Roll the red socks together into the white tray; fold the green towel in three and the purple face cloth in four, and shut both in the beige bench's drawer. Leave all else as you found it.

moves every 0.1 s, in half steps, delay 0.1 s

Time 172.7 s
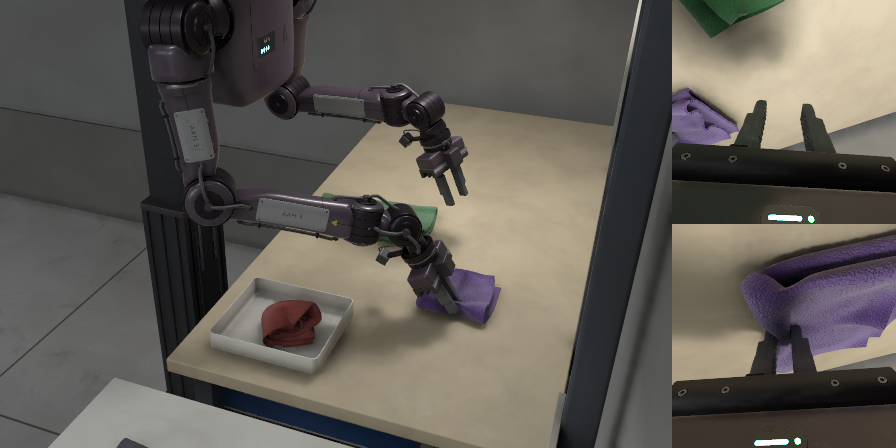C530 R556724564553585496536482592013e439658560 L565700632537592487572481567036e468658687

R497502499498500501493
R497502499500500500493
R497502499500500500495
R496500500499500503495 L497498499
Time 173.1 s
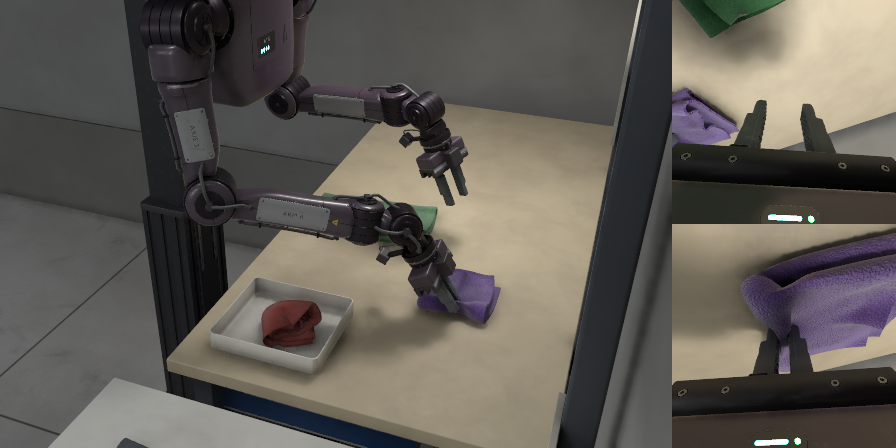C530 R557723564552585496536482592009e439658560 L565700632537592487572481567036e468658687

R496482502498500505495 L491498495501508497500
R497460503499500509500 L483498490503518497500
R495442504497500514500 L478498488506522498500
R493432503494500518500 L475498487508524499500
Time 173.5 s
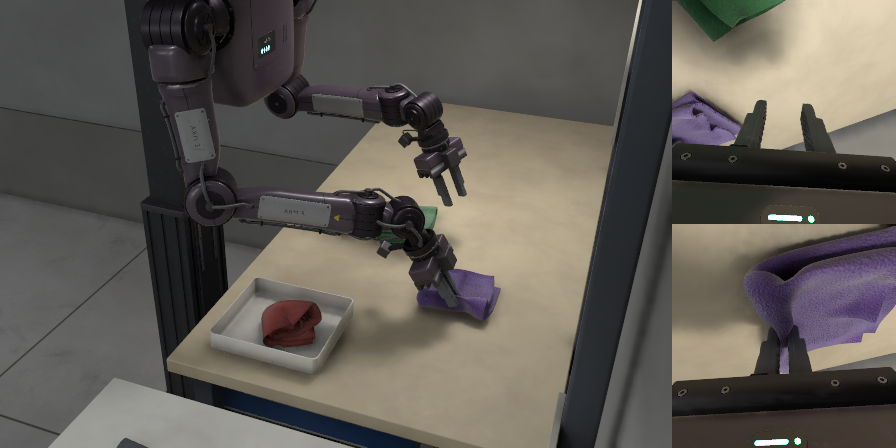C530 R556719565549587495537484592008e439658560 L563700631537592485576479562036e467658687

R484426498494502518500 L470500486507530497500
R473422492495502513500 L469500483507532497500
R463418483498502501500 L465498480507532497500
R452420474502500488500 L463498479507532497500
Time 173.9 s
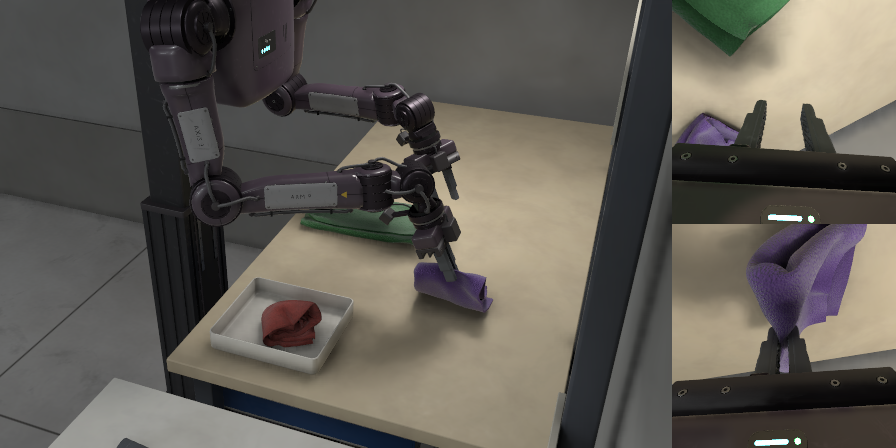C530 R553704564539592491539492592008e441658560 L558700628535592483587475543036e466657690

R443426468501500482500 L461498479509534496500
R436430462497500484500 L461498479509534496500
R435436458495500487500 L464500481507532497500
R435444458492500490500 L465500480507532497500
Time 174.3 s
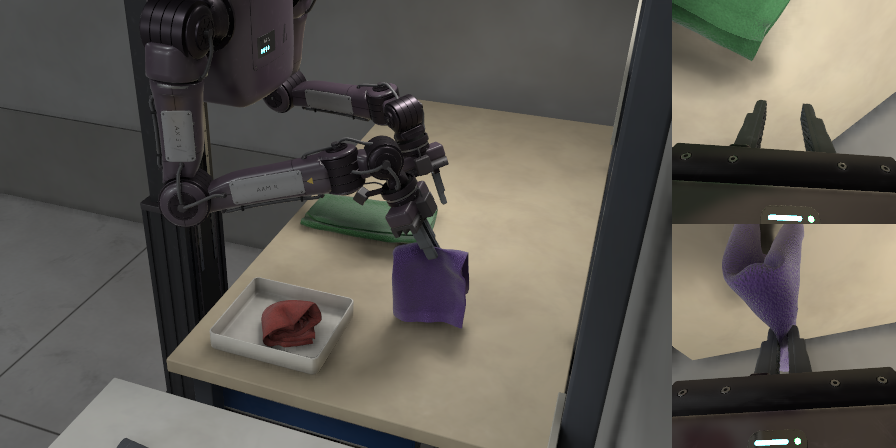C530 R541687558548587491538488592008e426659562 L550699623533592480594470518036e465656693

R440454460491500493500 L469500483506526498500
R448464463493500494500 L474500485504518498500
R458472472494500496500 L478500488500510500500
R468480481493500499500 L484498492
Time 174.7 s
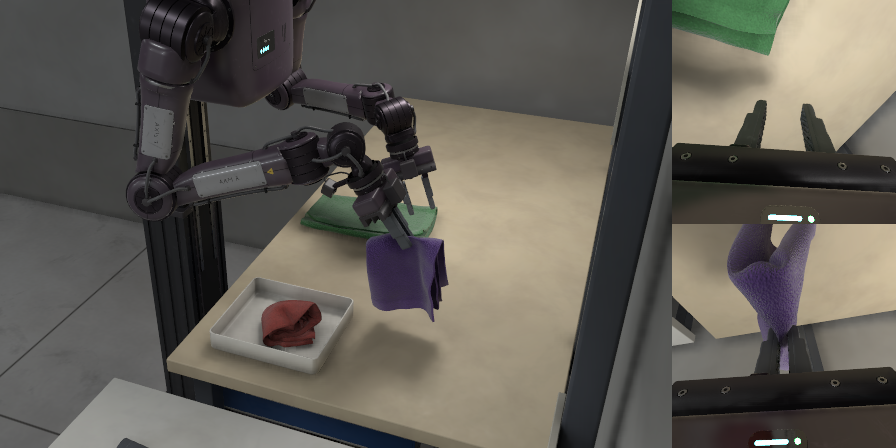C530 R528677548553584487537491592008e413657566 L543700619531593478595468498036e466656696

R482490488 L490498496498500501500
hold
R498498501
R499498503499500498500
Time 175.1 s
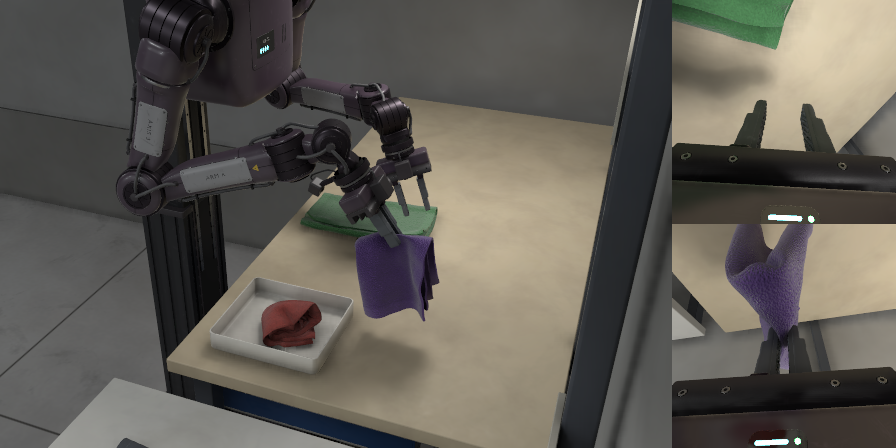C530 R524674545554583484537493593008e410657567 L541699618530592477595468497036e465655696

hold
hold
hold
hold
